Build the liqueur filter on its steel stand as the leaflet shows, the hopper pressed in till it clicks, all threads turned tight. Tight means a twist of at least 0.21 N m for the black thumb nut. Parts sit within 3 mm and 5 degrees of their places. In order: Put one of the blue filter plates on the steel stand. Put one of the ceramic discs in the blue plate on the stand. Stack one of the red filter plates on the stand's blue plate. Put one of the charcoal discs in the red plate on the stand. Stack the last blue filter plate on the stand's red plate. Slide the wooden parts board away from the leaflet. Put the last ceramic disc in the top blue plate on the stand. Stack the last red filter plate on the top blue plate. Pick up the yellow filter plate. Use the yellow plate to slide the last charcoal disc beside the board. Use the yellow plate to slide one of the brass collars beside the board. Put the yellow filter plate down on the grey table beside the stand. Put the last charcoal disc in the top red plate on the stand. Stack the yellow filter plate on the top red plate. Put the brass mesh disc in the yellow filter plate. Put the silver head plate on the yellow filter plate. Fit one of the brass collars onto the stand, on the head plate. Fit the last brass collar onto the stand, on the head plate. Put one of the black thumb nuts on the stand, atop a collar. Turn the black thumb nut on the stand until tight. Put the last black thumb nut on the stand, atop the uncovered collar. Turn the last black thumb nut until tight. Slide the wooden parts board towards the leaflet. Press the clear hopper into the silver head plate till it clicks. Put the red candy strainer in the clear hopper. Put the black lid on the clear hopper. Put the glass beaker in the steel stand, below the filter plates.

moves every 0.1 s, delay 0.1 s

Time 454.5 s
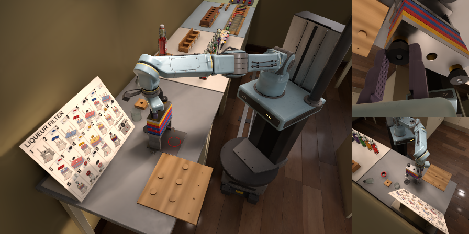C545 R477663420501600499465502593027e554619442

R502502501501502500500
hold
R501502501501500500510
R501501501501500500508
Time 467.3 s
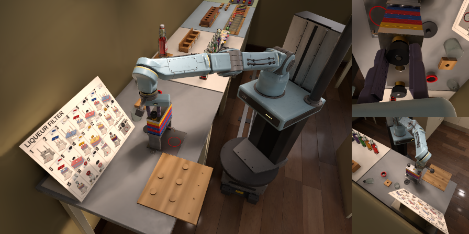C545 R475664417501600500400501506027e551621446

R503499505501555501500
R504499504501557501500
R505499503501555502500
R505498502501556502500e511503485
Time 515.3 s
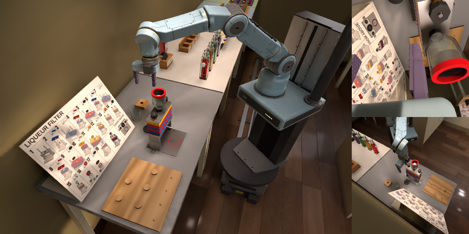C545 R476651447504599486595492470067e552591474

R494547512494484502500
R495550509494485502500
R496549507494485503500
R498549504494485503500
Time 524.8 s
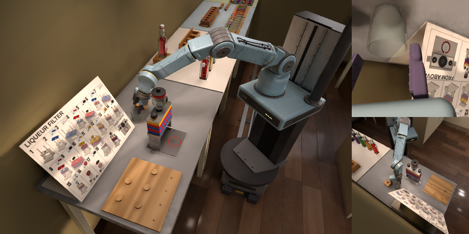C545 R454698456467593487536500407064e542611467

R500517500
R500508500
R501503500
hold
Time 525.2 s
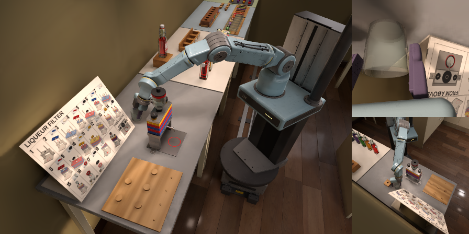C545 R453705456466593487536500407064e541616467

R500500500500500500485
hold
hold
hold
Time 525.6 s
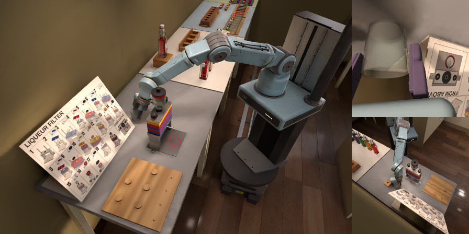C545 R453705456466593487536500407054e541615467

hold
hold
R502495500500500500497
R506487501500501500500
R518483503
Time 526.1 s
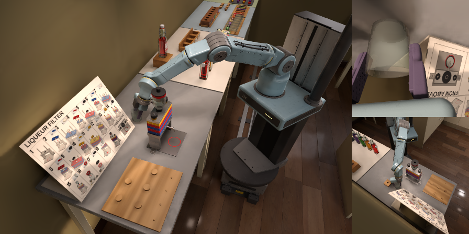C545 R454704456466593487536500407051e541615467

R535484505500502500500
R548488506500503500500
R553492507500504500500e527460500
R553496507500504500500
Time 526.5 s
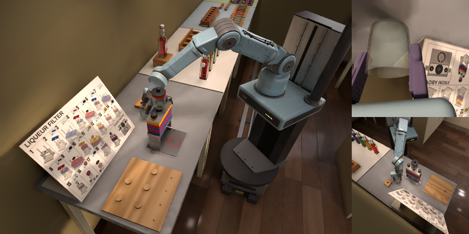C545 R467698458465593488533500406051e549600467

R553498505500503500500
R553498500500503500500
R552498492500503500500
R548498479500503500500
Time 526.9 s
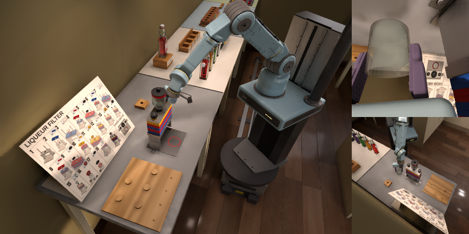C545 R490696460464593490528500404051e559585470

R541498469500504500500
R532498459500504500500
R522498454501503500500
R515498449500503500500
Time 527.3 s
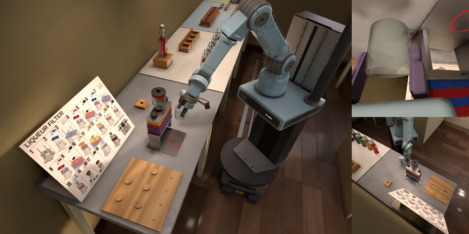C545 R508695448463593491522500403051e571580461

R511499448500503500500
R507501449500503500500
R506505447500503500500
R503509454
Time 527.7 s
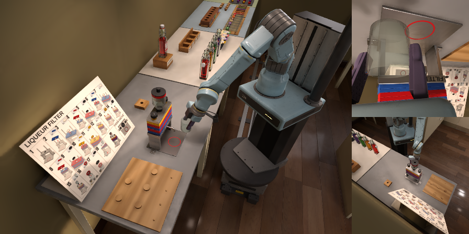C545 R514695426463593493518500402051e585586439

R500512471
R497511487
R498505495
hold
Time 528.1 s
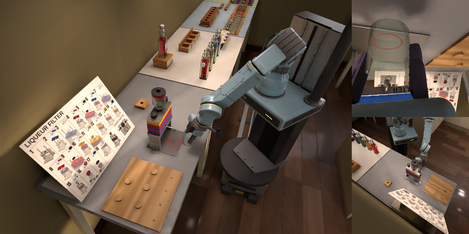C545 R515699412464593494516500401051e591596428

hold
hold
R493502503
R486504506e490507499
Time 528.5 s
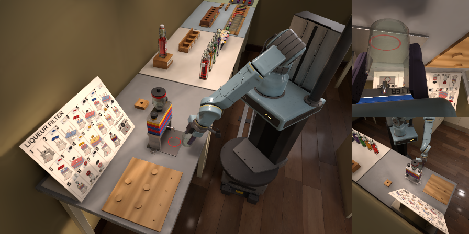C545 R515700411463593494516500401051e591596428

R479506508e484510501
R476507509
R476505509
R479504508
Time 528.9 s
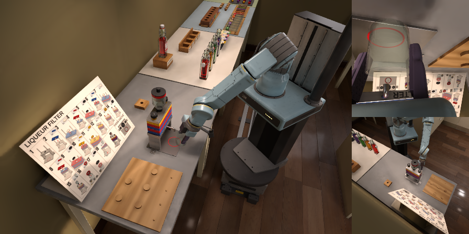C545 R506702414463593494516500401051e584599429

R486504506
R493505503
R498503501
hold
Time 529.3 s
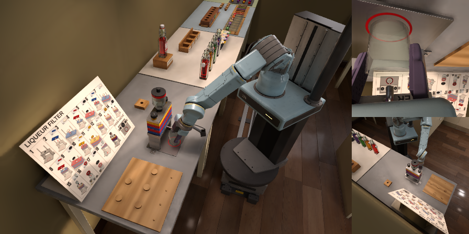C545 R500704417463593494516500401051e579602430

hold
R500503500500500500512
hold
hold
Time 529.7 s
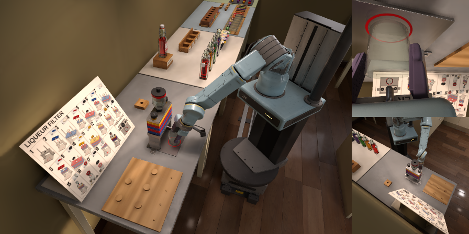C545 R500704417463593494516500401059e578602430

hold
R500499499
R500497498
R505495498
R513495500
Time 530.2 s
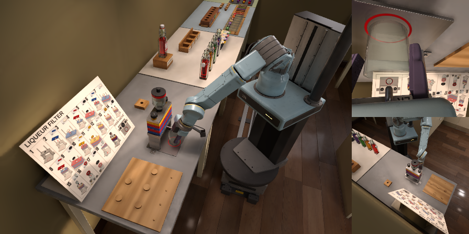C545 R500704417463593494516500401063e579602430

R521490502501500497500
R528480503501500493500
R529476503501501491500
R522479502501501491500
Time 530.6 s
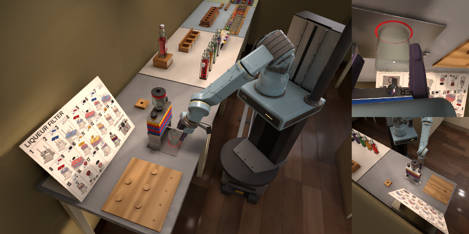C545 R508699417468594494516500401063e584596431

R512487501501500494500
R504494501
hold
hold
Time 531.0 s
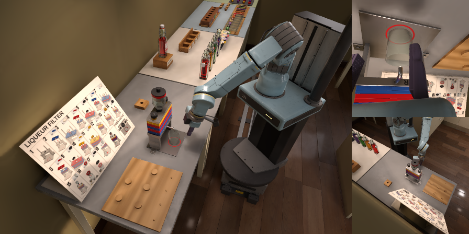C545 R514693418476597496516500401063e589591432

hold
hold
R508493500500500499509
R516483500
R527472501
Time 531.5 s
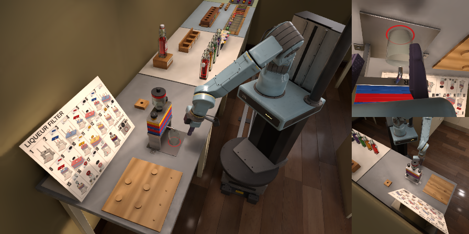C545 R515692418476597496516500401063e590591432

R533467501
R530470501
R522479501
R510490500
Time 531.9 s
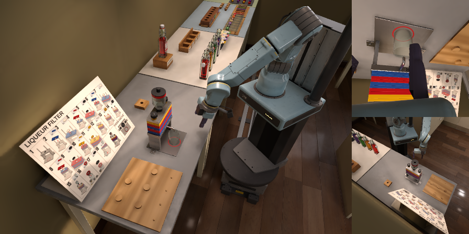C545 R528679419476597496516499401072e603580437

hold
hold
hold
hold
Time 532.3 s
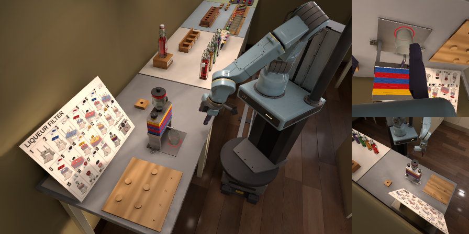C545 R530676419477597496516500401072e606578438

hold
hold
hold
hold
